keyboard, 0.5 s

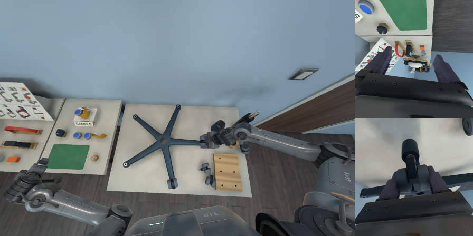R 169 791 135, -45 89 2, -5 0 -100, 60. L -702 647 -28, -65 71 26, -37 0 -93, 94. Base. Head -8 69. Camera 915, 0 93 36, 100 0 0

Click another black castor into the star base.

R> d9 f30 x10
